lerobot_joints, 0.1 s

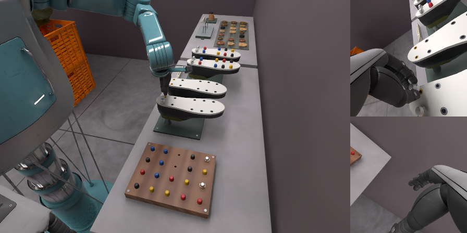R joints 30 35 -29 137 24 -107 46, 407 -197 240, 0 0 -100, 100 0 0, 96, tips 15 -12 123, 21 106 124, 4 106 125. L joints 66 53 -85 106 64 -115 172, 368 360 138, 0 0 -100, 46 -89 0, 9, tips 15 -34 124, 24 -60 125, 6 -57 125. Torso joints 401. Base. Camera 627 -218 586, -26 68 -68, 94 34 -1
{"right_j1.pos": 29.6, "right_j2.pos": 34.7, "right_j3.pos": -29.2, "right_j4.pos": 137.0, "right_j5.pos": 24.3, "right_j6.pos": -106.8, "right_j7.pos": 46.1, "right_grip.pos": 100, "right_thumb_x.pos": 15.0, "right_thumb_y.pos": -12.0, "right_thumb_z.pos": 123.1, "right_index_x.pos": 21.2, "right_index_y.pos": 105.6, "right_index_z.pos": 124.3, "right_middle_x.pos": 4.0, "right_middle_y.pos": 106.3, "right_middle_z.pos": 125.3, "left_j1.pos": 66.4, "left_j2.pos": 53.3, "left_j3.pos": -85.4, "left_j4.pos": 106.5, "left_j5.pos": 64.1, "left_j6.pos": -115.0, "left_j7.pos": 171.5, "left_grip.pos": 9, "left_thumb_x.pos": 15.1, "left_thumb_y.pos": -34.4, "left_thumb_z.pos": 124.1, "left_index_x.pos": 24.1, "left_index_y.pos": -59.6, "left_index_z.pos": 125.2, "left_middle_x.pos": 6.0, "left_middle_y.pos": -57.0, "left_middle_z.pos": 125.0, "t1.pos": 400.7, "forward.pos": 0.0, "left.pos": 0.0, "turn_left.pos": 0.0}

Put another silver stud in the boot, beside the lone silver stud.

{"right_j1.pos": 29.5, "right_j2.pos": 34.7, "right_j3.pos": -29.1, "right_j4.pos": 136.9, "right_j5.pos": 24.4, "right_j6.pos": -106.7, "right_j7.pos": 46.1, "right_grip.pos": 100, "right_thumb_x.pos": 15.0, "right_thumb_y.pos": -12.0, "right_thumb_z.pos": 123.1, "right_index_x.pos": 21.2, "right_index_y.pos": 105.6, "right_index_z.pos": 124.3, "right_middle_x.pos": 4.0, "right_middle_y.pos": 106.3, "right_middle_z.pos": 125.3, "left_j1.pos": 65.3, "left_j2.pos": 52.8, "left_j3.pos": -85.9, "left_j4.pos": 105.6, "left_j5.pos": 63.0, "left_j6.pos": -113.8, "left_j7.pos": 171.5, "left_grip.pos": 0, "left_thumb_x.pos": 16.4, "left_thumb_y.pos": -46.6, "left_thumb_z.pos": 120.2, "left_index_x.pos": 22.5, "left_index_y.pos": -52.0, "left_index_z.pos": 122.5, "left_middle_x.pos": 6.2, "left_middle_y.pos": -51.7, "left_middle_z.pos": 123.2, "t1.pos": 400.7, "forward.pos": 0.0, "left.pos": 0.0, "turn_left.pos": 0.0}
